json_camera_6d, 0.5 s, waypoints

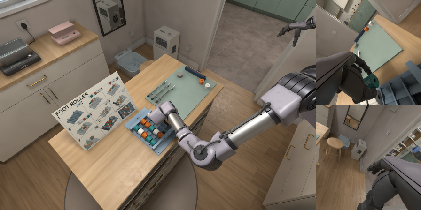R 823 -418 1083, 0 58 81, -37 -76 54, 96, tips 15 -12 123, 26 105 124, 5 106 125, -16 106 122, -40 102 103. L 22 68 1070, -23 40 89, -51 72 -46, 18, tips 15 -23 124, 22 -67 125, 5 -45 63, -12 -43 55, -28 -40 51. Base. Camera 1837, 0 -58 -81
{"right": {"position": [0.823, -0.418, 1.083], "rotation": [-0.929, 0.300, -0.218, -0.370, -0.756, 0.540], "gripper": 0.096, "thumb": [0.015, -0.012, 0.123], "index": [0.026, 0.105, 0.124], "middle": [0.005, 0.106, 0.125], "ring": [-0.016, 0.106, 0.122], "little": [-0.040, 0.102, 0.103]}, "left": {"position": [0.022, 0.068, 1.070], "rotation": [0.828, 0.559, -0.043, -0.513, 0.724, -0.461], "gripper": 0.018, "thumb": [0.015, -0.023, 0.124], "index": [0.022, -0.067, 0.125], "middle": [0.005, -0.045, 0.063], "ring": [-0.012, -0.043, 0.055], "little": [-0.028, -0.040, 0.051]}, "base": [0.000, 0.000, 0.000]}

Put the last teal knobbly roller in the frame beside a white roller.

{"right": {"position": [0.823, -0.418, 1.083], "rotation": [-0.929, 0.301, -0.216, -0.370, -0.756, 0.541], "gripper": 0.096, "thumb": [0.015, -0.012, 0.123], "index": [0.026, 0.105, 0.124], "middle": [0.005, 0.106, 0.125], "ring": [-0.016, 0.106, 0.122], "little": [-0.040, 0.102, 0.103]}, "left": {"position": [0.009, 0.089, 1.066], "rotation": [0.798, 0.601, -0.037, -0.551, 0.705, -0.446], "gripper": 0.003, "thumb": [0.017, -0.034, 0.122], "index": [0.022, -0.057, 0.122], "middle": [0.005, -0.045, 0.063], "ring": [-0.012, -0.043, 0.055], "little": [-0.027, -0.040, 0.051]}, "base": [0.000, 0.000, 0.000]}
